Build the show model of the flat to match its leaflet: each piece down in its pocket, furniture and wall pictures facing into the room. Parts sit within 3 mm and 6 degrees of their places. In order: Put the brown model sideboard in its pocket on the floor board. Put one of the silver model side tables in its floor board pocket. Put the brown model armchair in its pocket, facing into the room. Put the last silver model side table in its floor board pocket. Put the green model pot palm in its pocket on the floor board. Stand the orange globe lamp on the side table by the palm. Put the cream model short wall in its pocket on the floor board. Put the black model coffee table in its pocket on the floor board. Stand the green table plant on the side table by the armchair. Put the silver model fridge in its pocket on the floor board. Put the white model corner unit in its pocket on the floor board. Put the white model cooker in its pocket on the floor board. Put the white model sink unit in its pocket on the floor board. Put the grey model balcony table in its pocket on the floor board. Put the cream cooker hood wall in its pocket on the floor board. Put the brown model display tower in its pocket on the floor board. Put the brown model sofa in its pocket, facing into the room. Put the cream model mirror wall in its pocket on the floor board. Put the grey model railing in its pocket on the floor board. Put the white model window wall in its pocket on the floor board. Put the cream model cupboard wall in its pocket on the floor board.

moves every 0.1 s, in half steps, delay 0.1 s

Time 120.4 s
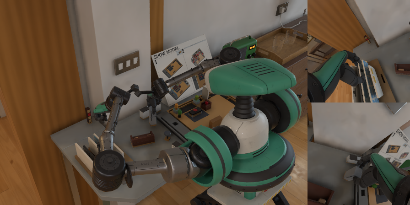C536 R494739564500600500474500596029t515524624i524567626m507568625r490540561l479539556e581672562 L448716513500600500576500435042t515482624i524425625m506425625r490460566l479461560e462679411

R577440559494490503500r500501497l500500498e603470531
R584446565494490503500
R586452567494490503500
R586454567494488503500r500501498l500501498
R588458567494488503500e611504508
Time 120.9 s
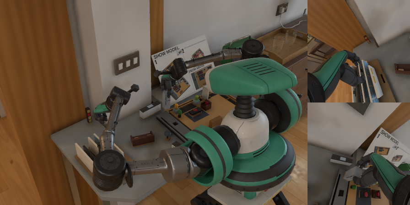C536 R516723581497600495464504593029t515524624i524567626m506568625r490541558l479540553e612667571 L448716513500600500576500435042t515482624i524425625m506425625r490460566l479461560e462679411

R590460566494488503500e608508501
R590462568494488503500r499501499l500501499e600510493
R590464568494488503500
R590468570494490501500
R590470570492490501500
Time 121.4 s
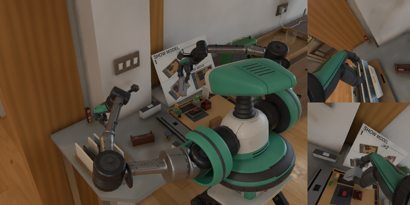C536 R536715597495599490455507589029t515524624i524567626m506568625r490542556l478541551e633669570 L448716513500600500576500435042t515482624i524425625m506425625r490460566l479461560e462679411

R590474570492488501500
R590478570494488503500e559520481
R590480570494488503500e549516482
R592484570494488501500e537514485
R590496570494488501500e529516487
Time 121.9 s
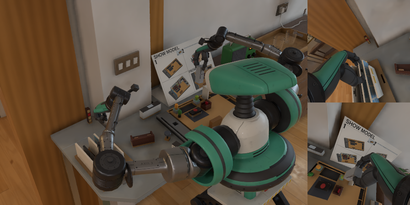C536 R559709615495599484447511584029t515524624i524567626m506568625r490542556l478541551e650675566 L448716513500600500576501435042t515482624i524425625m506425625r490460566l479461560e462678411

R582512565494490501500
R554550541496494500500
R523590516
R504606502
R498596498
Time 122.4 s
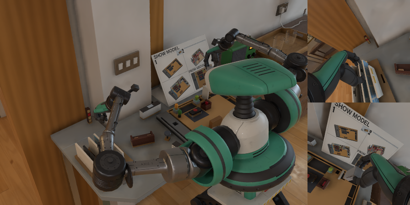C536 R574721626496598480442514580029t515524624i524567626m506568625r490542556l478541551e655680564 L448716513500600500576500435042t515482624i524425625m506425625r490460566l479461560e462679411

R500576498
R500556498
R500528500
R500508500
hold
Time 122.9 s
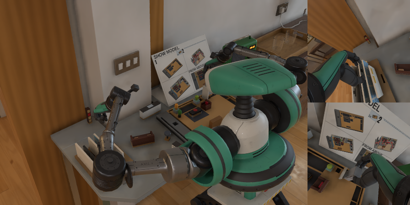C536 R574736626496598480442514580029t515524624i524567626m506568625r490542556l478541551e657685563 L448716513500600500576500435042t515482624i524425625m506425625r490460566l479461560e462679411

hold
R498510498502498500500
R495522494504498500500
R497522494504500500500
R498512498
R501506508e496492502
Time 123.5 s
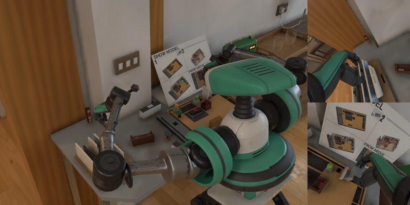C536 R573739625497598482441512580029t515524624i524567626m506568625r490542556l478541551e657685563 L448716513500600500576500435042t515482624i524425625m506425625r490460566l479461560e462679411

R501502510502500500500
R500500500510500497500
R497502486518500496500
R494502478524502496500
R494502478524502494500
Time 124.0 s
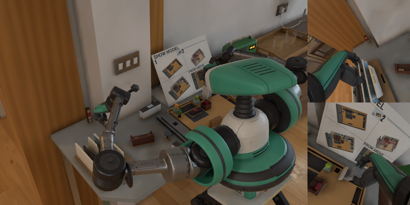C536 R573740625498599488442508581029t515524624i524567626m506568625r490542556l478541551e658685563 L448716513500600500576500435042t515482624i524425625m506425625r490460566l479461560e462679411

R494504478522502494500
R494506480518500496500
R497506488t500515497m500493497r500501499l500501500
R500504496500500500500
hold
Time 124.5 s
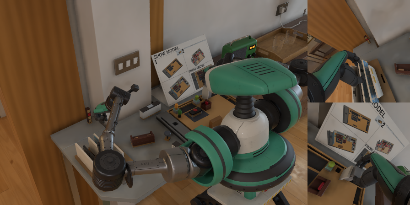C536 R572741621501600505442497582029t515524624i524567626m506568625r490542556l478541551e661686560 L448716513500600500576500435042t515482624i524425625m506425625r490460566l479461560e462679411

hold
R500502498t501511498i499494499m500496499
Rt500504500i500498500m500499500
Rt500499500i500501500m500501500
R500498500t500499500i500501500m500501500
R500484500t500498500i500502500m500502500
R500466500t500498500i500502500m500502500
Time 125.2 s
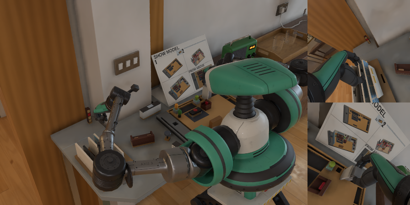C536 R572742621501600503442498582032t514521625i524568626m506569625r490543556l478542551e661686561 L448716513500600500576500435042t515482624i524425625m506425625r490460566l479461560e462679411

R500450500t500495500i500507500m500506500r500499502l500499501
R500448500t500494499i500508499m500507500l500500503
R500464500t501497499r500500505l500499504
Rt501499500r500499504l501498506
Rr500499507
